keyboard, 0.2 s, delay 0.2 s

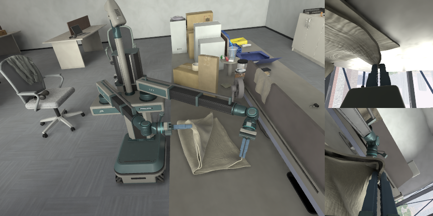R 80 655 835, 100 2 -4, -1 -79 -62, 5. L 335 789 729, -41 58 -71, 89 9 -44, 4. Camera 848, -6 53 85, 99 10 0

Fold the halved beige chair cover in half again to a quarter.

R> a2 r6 w2 l1 x5 L> a9 r25 w6 k6 j4 x4
